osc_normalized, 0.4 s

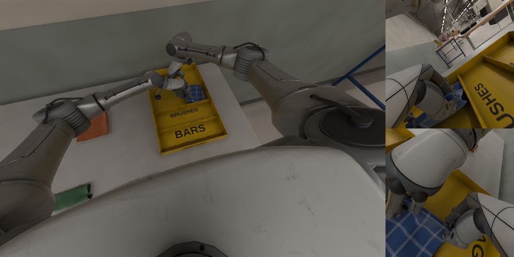R 716 -136 860, -1 -33 -94, 2 94 -33, 2, tips 17 39 134, 25 57 135, 7 56 135, -11 46 60. L 603 -135 860, -1 -29 -96, 3 96 -29, 0, tips 17 -43 133, 25 -60 135, 7 -60 135, -11 -46 61. Base. Camera 116 -20 1461, 41 -14 -90, -31 -95 0

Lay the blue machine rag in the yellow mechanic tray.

[0.008, 0.125, -0.120, -0.112, 0.002, 0.011, 1.00, 0.000, 0.000, 0.000, 0.000, 0.000, 0.000, 0.000, 0.000, 0.000, 0.000, 0.000, 0.000, 0.010, 0.117, -0.118, -0.100, -0.007, 0.000, 1.00, 0.000, 0.000, 0.000, 0.000, 0.000, 0.000, 0.000, 0.000, 0.000, 0.000, 0.000, 0.000, 0.000, 0.000, 0.000]
